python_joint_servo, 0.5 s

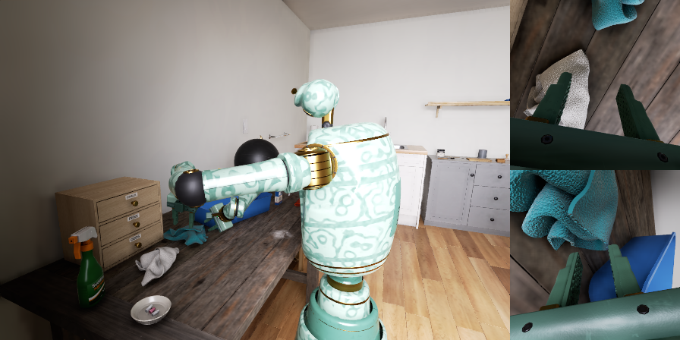R joints 77 2 -104 80 49 -107 52, 587 2 57, 79 -21 -57, 56 -13 82, 31. L joints 91 42 -88 94 104 -85 1, 573 188 136, 21 -16 -96, -95 -26 -16, 52. Torso joints 278. Base. Camera -97 981 539, 42 -89 -19, -91 -42 0
right.servo_j([1.349, 0.030, -1.809, 1.404, 0.851, -1.863, 0.905])
right.gripper.move(0.031)
left.servo_j([1.587, 0.740, -1.534, 1.645, 1.812, -1.482, 0.022])
left.gripper.move(0.052)
torso.move(0.278)
base.move(0.000, 0.000, 0.000)

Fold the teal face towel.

right.servo_j([1.361, 0.017, -1.830, 1.260, 0.788, -1.678, 0.801])
